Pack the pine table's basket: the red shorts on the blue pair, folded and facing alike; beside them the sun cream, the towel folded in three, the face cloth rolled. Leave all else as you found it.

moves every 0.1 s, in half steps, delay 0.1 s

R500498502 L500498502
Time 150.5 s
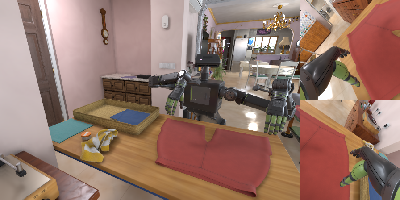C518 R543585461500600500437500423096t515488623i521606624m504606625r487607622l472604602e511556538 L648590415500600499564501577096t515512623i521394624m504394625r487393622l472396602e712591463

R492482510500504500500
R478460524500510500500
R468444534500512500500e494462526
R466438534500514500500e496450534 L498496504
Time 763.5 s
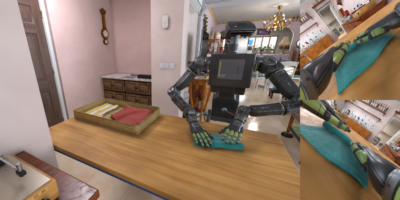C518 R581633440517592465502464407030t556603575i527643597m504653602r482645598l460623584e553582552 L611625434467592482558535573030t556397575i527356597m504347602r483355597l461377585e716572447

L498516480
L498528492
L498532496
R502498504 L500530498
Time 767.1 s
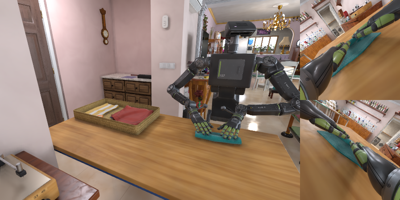C518 R588628462518592465503464407030t556603575i527643597m504653602r482645598l460623585e555582573 L617628451465592483558536573030t556397575i527356597m504347602r483355597l461377585e720578453

R506494516 L506496516
R506496514 L504496514
hold
hold
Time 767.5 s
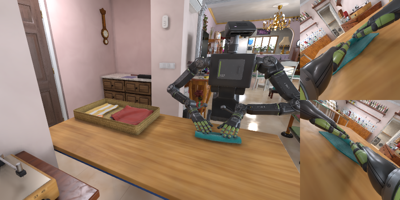C518 R589627465518592465503464407030t556603575i527643597m504653602r482645598l460623585e555582576 L618627454465592483558536573030t556397575i527356597m504347602r483355597l461377585e721579454

L502498500498500500500
R502498502
hold
hold
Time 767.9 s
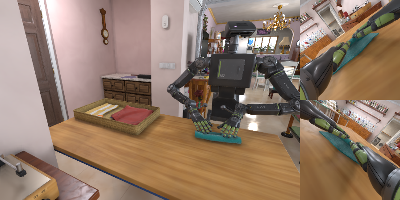C518 R589627465518592465503464407030t556603575i527643597m504653602r482645598l460623585e555581576 L618627454465592482558536573030t556397575i527356597m504347602r483355597l461377585e721579454

R500480498
R498466492
R494476476
R490494462
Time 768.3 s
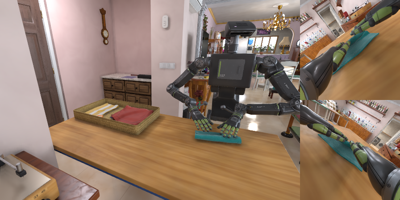C518 R589623464518592465503464407030t556603575i527643597m504653602r482645598l460623585e554581575 L618627454465592482558536573030t556397575i527356597m504347602r483355597l461377585e721579454

R490502456
R490502454
R490502456
R490504460
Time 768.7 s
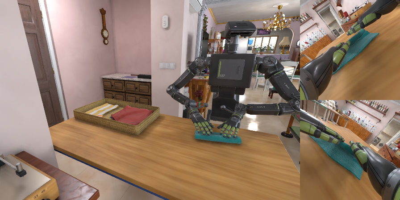C518 R586624454518592465503464407030t556603575i527643597m504653602r482645598l460623585e553581567 L618627454465592482558536573030t556397575i527356597m504347602r483355597l461377585e721579454

R494516474
R498528486
R498534494
R500532496 L502496500
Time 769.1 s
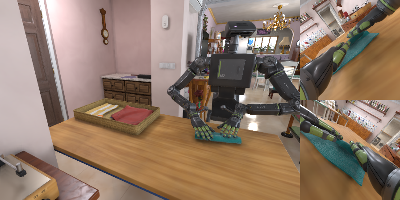C518 R585628449518592466503464407030t556603575i527643597m504653602r482645598l460623585e554582561 L618627454465592482558536573030t556397575i527356597m504347602r483355597l461377585e721579454

R500520498 L500480498
R500506500 L496468492
L494476482
L494492472
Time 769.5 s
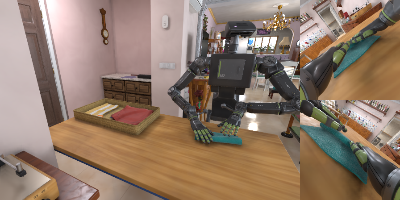C518 R585632448518592465503464407030t556603575i527643597m504653602r482645598l460623585e555584560 L617623452465592482558536573030t556397575i527356597m504347602r483355597l461377585e721578453

L492500466
L492500466
L492500466e494486486
L494502468
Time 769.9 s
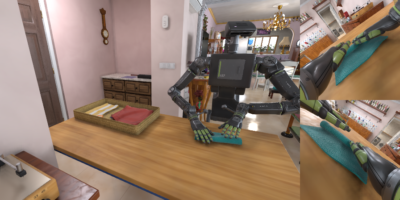C518 R585632448518592465503464407030t556603575i527643597m504653602r482645598l460623585e555584560 L615623445465592482558536573030t556397575i527356597m504347602r483355597l461377585e720576451

L496516478
L498528488
L498534496
R502498504 L500530498
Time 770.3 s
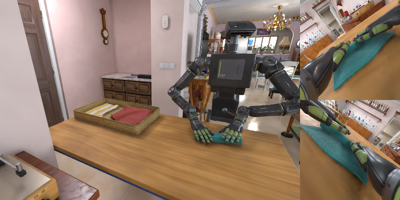C518 R585632448518592465503464407030t556603575i527643597m504653602r482645598l460623585e555584560 L614628441465592482558536573030t556397575i527356597m504347602r483355597l461377585e719575450

R504496512 L504518506
R506494520 L506502514
R508492524 L506494520
R510492524 L508494522e502500500
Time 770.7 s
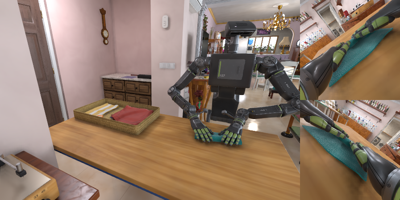C518 R585632451518592465503464407030t556603575i527643597m504653602r482645598l460623585e555584562 L614631442465592482558536573030t556397575i527356597m504347602r483355597l461377585e719577452

R510494524 L508494520
R510494524 L508494520
R510494524 L508496520
R508494524 L508494520
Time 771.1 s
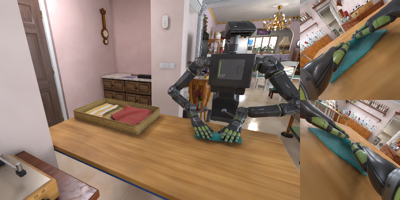C518 R587631456518592465503464407030t556603575i527643597m504653602r482645598l460623585e556584567 L616630446465592482558536573030t556397575i527356597m504347602r483355597l461377585e720578453

R508494524 L506494520
R510494524 L506496520
R510492524 L506496522
R508492524 L508494518
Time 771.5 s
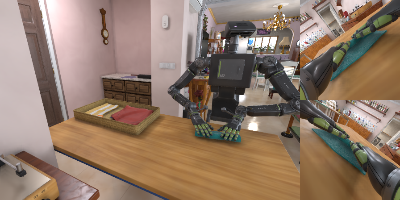C518 R589630461518592465503464407030t556603575i527643597m504653602r482645598l460623585e556584572 L617629450465592482558536573030t556397575i527356597m504347602r483355597l461377585e721579454

R506496514 L506496512
L502498504
R502498500
L500498500
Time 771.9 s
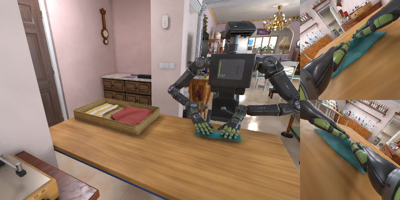C518 R590629463518592465503464407030t556603575i527643597m504653602r482645598l460623585e557583574 L618629452465592482558536573030t556397575i527356597m504347602r483355597l461377585e721580455

hold
R502496506 L502496506
R502494510 L504494510
R504494510500502500500 L504494510
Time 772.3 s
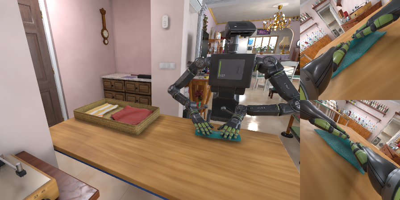C518 R590629464518592465503464407030t556603575i527643597m504653602r482645598l460623585e557583575 L618629453465592482558536573030t556397575i527356597m504347602r483355597l461377585e721580455

R504494510 L504494510502498498500
R504494510 L504494510
R504496512 L504494512500500500500e500498498
R506496512 L506496512e500498498
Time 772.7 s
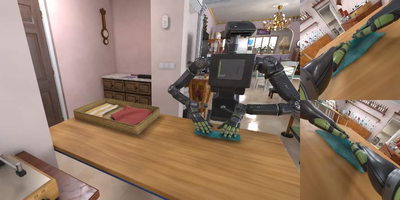C518 R590628466517592465502464407030t556603575i527643597m504653602r482645598l460623585e557583577 L619628455466592483558535574030t556397575i527356597m504347602r483355597l461377585e721580456

R506496512 L506496510
R504496512 L504496512
R504496512 L504496512
R506496512 L504496512
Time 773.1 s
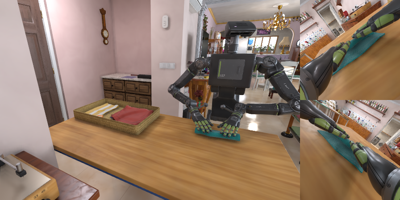C518 R591628468517592465502464407030t556603575i527643597m504653602r482645598l460623585e558583579 L619627457466592483558535573030t556397575i527356597m504347602r483355597l461377585e721580456

R506496512 L504496512
R504496512 L504496512
R504496512 L504496512
R506496510 L506496512
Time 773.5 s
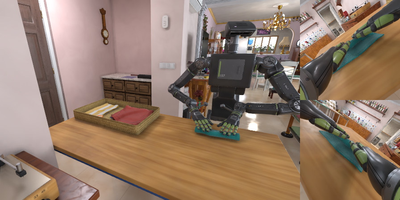C518 R592627471517592465502464407030t556603575i527643597m504653602r482645598l460623585e558582581 L620627459466592483558535573030t556397575i527356597m504347602r483355597l461377585e722581457

R506496510 L506496512
R504496512 L506498510
R504496512 L504498510
L502496508
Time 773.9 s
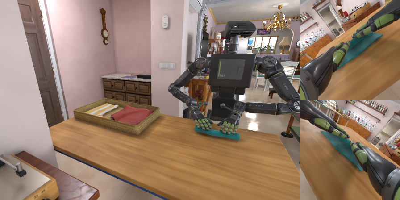C518 R593627473517592465502464407030t556603575i527643597m504653602r482645598l460623585e559582583 L621627462466592483558535574030t556397575i527356597m504347602r483355597l461377585e722582458

hold
hold
R502498504 L502498504
R504496510 L504498508
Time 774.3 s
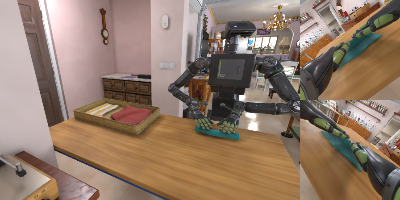C518 R593626474517592465502464407030t556603575i527643597m504653602r482645598l460623585e559582584 L621626463466592483558535573030t556397575i527356597m504347602r483355597l461377585e722582458

R506496512 L506496512
R506496510 L506496510
L504498506
L502500502500502500500
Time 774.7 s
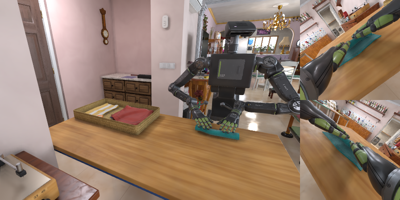C518 R594626476517592465502464407030t556603575i527643597m504653602r482645598l460623585e559581586 L622626464465592483558535573030t556397575i527356597m504347602r483355597l461377585e723582459

R500498502
hold
hold
R502488500 L502488500
